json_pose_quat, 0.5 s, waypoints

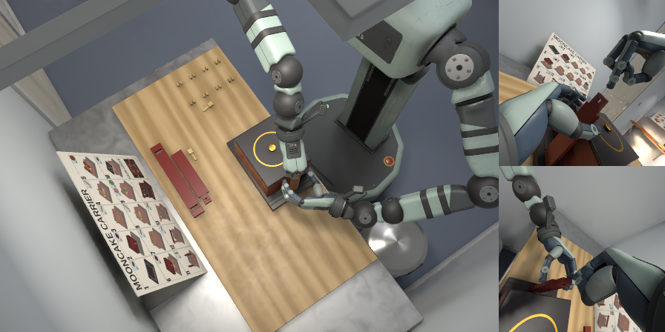R 482 92 232, 0 0 -100, 58 82 0, 0, tips 18 37 68, 14 40 105, 5 36 63, -8 33 56. L 482 97 166, -19 -98 2, -98 19 -4, 51, tips 12 -7 105, 18 -71 106, 3 -71 105, -11 -71 102. Base. Camera 806 310 1351, -21 -26 -94, -72 69 -3
{"right": {"position": [0.482, 0.092, 0.232], "rotation": [0.002, 0.304, 0.953, -0.001], "gripper": 0.000, "thumb": [0.018, 0.037, 0.068], "index": [0.014, 0.040, 0.105], "middle": [0.005, 0.036, 0.063], "ring": [-0.008, 0.033, 0.056]}, "left": {"position": [0.482, 0.097, 0.166], "rotation": [0.542, 0.434, -0.550, 0.464], "gripper": 0.051, "thumb": [0.012, -0.007, 0.105], "index": [0.018, -0.071, 0.106], "middle": [0.003, -0.071, 0.105], "ring": [-0.011, -0.071, 0.102]}, "base": [0.000, 0.000, 0.000]}

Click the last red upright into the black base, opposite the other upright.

{"right": {"position": [0.482, 0.091, 0.237], "thumb": [0.018, 0.038, 0.068], "index": [0.014, 0.040, 0.104], "ring": [-0.009, 0.033, 0.057]}, "left": {"position": [0.484, 0.107, 0.166], "rotation": [0.545, 0.434, -0.552, 0.459], "gripper": 0.053, "thumb": [0.012, -0.006, 0.105], "index": [0.018, -0.072, 0.106], "ring": [-0.010, -0.072, 0.102]}, "base": [0.000, 0.000, 0.001]}
